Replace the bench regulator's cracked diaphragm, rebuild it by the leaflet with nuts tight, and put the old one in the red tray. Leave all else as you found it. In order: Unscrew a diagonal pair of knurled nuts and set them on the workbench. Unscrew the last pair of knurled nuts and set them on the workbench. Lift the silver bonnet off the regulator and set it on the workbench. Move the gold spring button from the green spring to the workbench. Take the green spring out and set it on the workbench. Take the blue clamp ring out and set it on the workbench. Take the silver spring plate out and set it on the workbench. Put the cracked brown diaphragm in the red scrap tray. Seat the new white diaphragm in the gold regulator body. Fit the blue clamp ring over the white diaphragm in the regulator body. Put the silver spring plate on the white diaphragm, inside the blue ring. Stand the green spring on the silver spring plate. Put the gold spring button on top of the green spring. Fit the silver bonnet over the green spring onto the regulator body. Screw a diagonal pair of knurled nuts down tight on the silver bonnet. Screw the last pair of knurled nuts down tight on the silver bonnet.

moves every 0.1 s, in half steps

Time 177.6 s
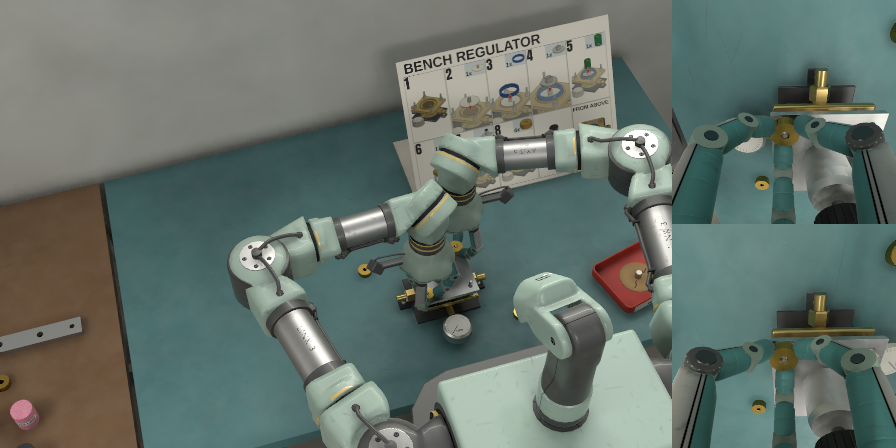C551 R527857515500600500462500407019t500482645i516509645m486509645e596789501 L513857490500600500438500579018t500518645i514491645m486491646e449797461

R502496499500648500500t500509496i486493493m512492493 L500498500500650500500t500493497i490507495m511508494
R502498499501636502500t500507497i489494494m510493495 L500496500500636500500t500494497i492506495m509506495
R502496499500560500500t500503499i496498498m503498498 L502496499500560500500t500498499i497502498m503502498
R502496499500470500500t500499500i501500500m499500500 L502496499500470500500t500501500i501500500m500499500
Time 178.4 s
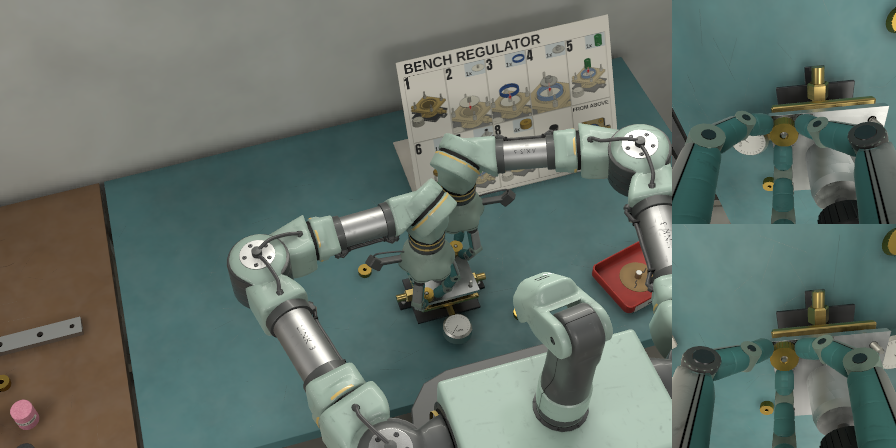C551 R527857515500600500473500404022t500481645i517510646m484510646e596789501 L513857490500600500430500571022t500520645i516490646m484490646e449797461

R502498499500440500500t500501500i496497498m504497498 L501498497500440500500t500497499i493504497m507505496
R502498499501530502500t500507497i489493495m511493495 L502498499500532500500t500491496i487508493m514509492
R501498497500604500500t500509495i487492493m513492493 L500498500500604500500
R501498497500638500500t500506497i490495495m509494495 L500496500500638500500t500494498i492505496m509507495
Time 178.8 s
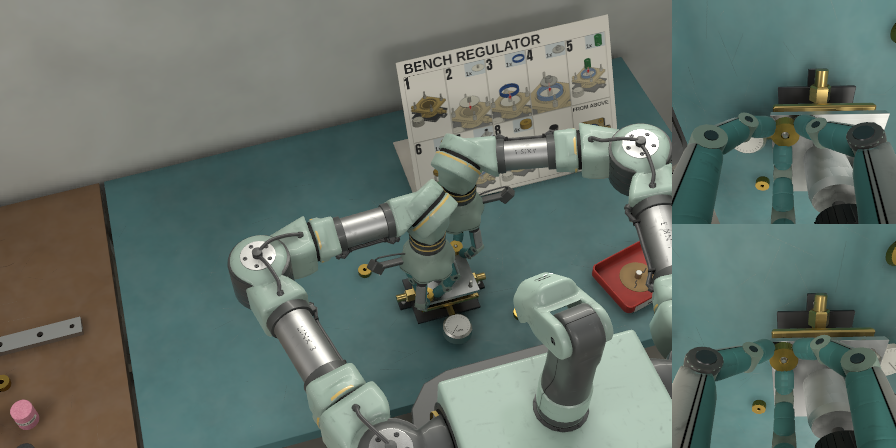C551 R527857515500600500462500407019t500482645i516508645m485509645e596789501 L513857490500600500438500579018t500518645i514491645m486491645e449797461

R502496499500648500500t500505498e499532503 L500496500500648500500t500493497i491507495m511507494
R502496499500636500500t500504498i492497496m507495496 L500496500500638500500t500494498i492505496m509506496
R502496499500560500500t500502499i497499499m502498499 L500496500502560499500t500498499i497502499m503502499
R502496499500470500500t500499500i501500500m499500500 L502496499502470499500t500501500i501500500m499500500
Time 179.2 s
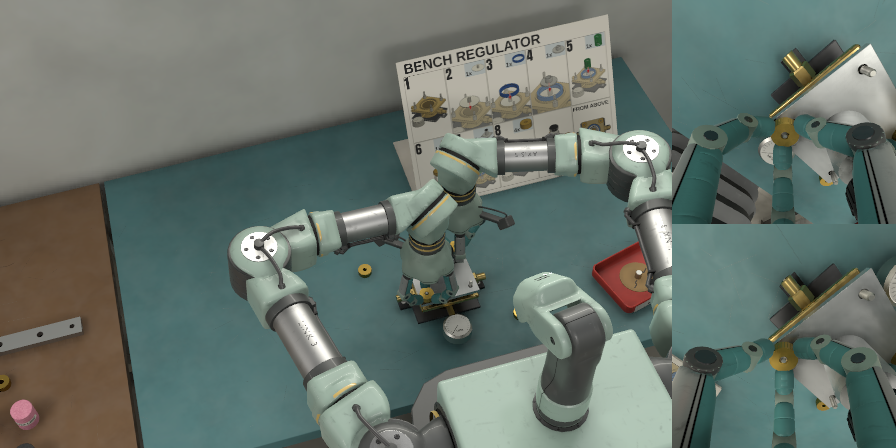C551 R527857515500600500417500445020t500482645i516509645m485509645e596793501 L512857490500600500493500600020t500519645i514490645m485490646e449792461

R502496499500396500500t500498500i501501500m498501500 L502496499502398499500t500502500i501500500m499499500
R501498497500362500500t500501500i500499500m501500500 L502498499500364500500t500500499i499501499m501501499
R501498497500352500500 L501498497500352500500
R501498497502364499500t500500501i500500501m498502501 L501498497500364500500t500499502i502499501m498501501
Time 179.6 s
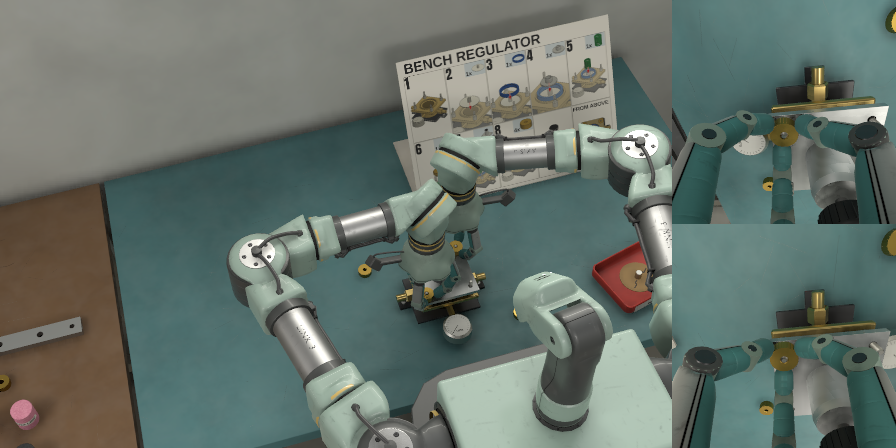C551 R527857515500600500473500404022t500481645i517510646m484510646e596789501 L512857490500600500430500571022t500519644i517491645m485489646e449796461

R501498497501442502500t500501499i495498498m504498498 L501498497500440500500t500501501i497501499m502503499
R501498497501530502500t500507497i489493495m510494495 L502498499500530500500t500496498i491505496m509507495
R501498497501604502500t500509496i487492493m513492493 L502498499500604500500t500491495i486508493m514509492
R502496499500638500500t500506497i490495495m509494496 L499496498500638500500t500494497i490506495m510507494e503468501
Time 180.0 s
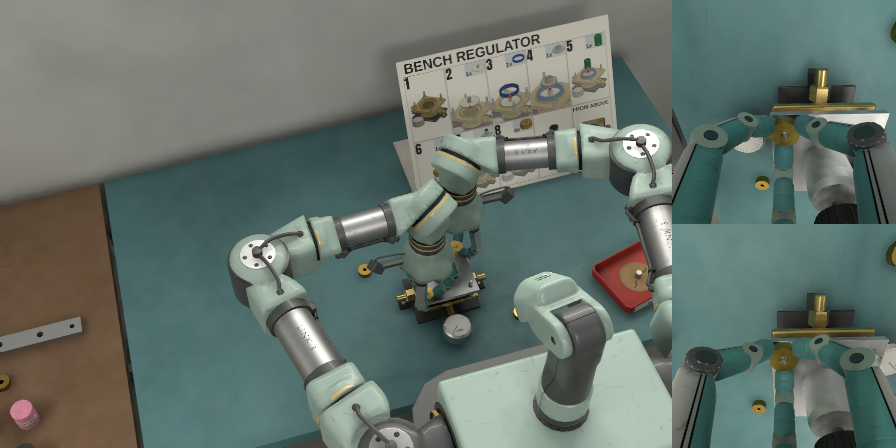C551 R527857515500600500462500407019t500482645i516507645m485509645e596789501 L513857490500600500438500579019t500519644i514491645m486491645e449797461

R500496500500648500500i490497495 L499496498500648500500t500494497i490507494m511506494
R500498500500636500500t500505498i492497496m507495497 L500496500500636500500t500495498i492506496m509505496
R500496500500560500500t500502500i497499499m502498499 L500496500500560500500t500498500i497502499m503502499
R502496499500470500500t500499500i501500500m499500500 L500496500500470500500t500501500i501500500m500499500
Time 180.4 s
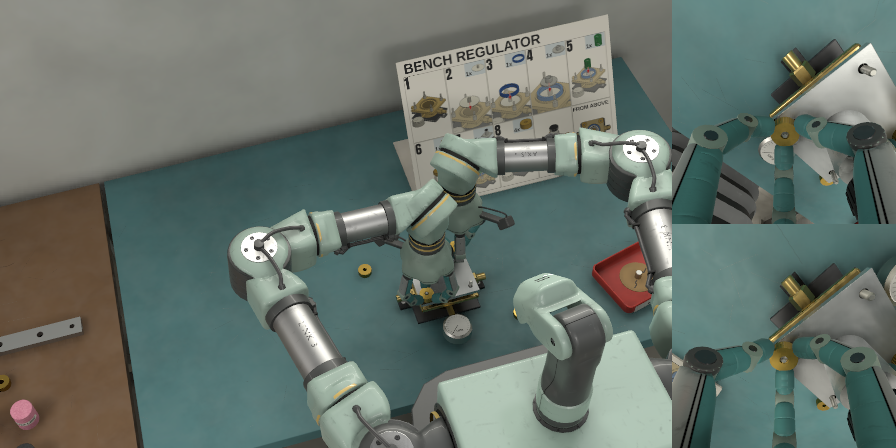C551 R527857515500600500417500445020t500482645i517508646m485509645e596793501 L513857490500600500494500600020t500519645i514490645m485491646e449792461

R502498499500396500500t500498500i501501500m498501500 L502496499501396502500i501500500m499499500
R501498497500362500500t500500499i499499500m500500499 L502498499501362502500t500499499i499501499m501501499
R501498497500352500500t500501500 L502498499500352500500
R501498497500364500500t500500502i501502501m498501502 L501498497502364499500t500502501i499500500m500501500
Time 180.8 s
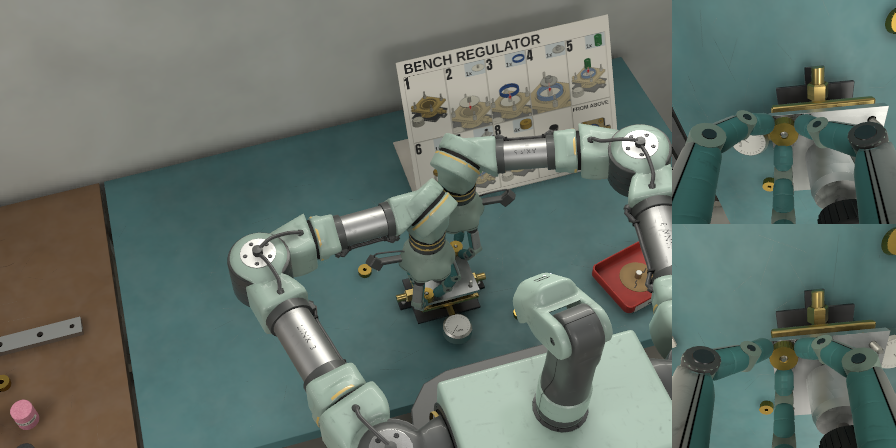C551 R527857515500600500473500404022t500481645i516510646m484510645e596789501 L513857490500600500430500571022t500519644i517491645m484490645e449796461

R502498499500440500500t500501500i497498499m502499500 L501498497500440500500t500498499i493503497m506505497
R502498499500530500500t500506497i490494495m509495496 L501498497500530500500t500492497i487507493m513508493
R501498497500604500500t500511494i484490491m516491491 L502498499500604500500i487507493m513509493
R501498497500638500500t500508496i487493493m511493494 L500498500500638500500t500491497i487508493m514508493
